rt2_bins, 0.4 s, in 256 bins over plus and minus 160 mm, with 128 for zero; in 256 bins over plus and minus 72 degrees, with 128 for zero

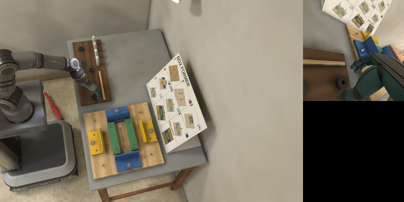R 445 8 55, 0 0 -100, 67 -74 0, 54, tips 13 6 105, 20 73 106, 5 73 105. Base. Camera 438 -763 1375, 20 44 -88, 96 -25 9

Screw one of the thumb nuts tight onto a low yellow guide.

0 128 127 107 128 128 128 165 128 139 128 128 117 128 128 116 128 128 128 128
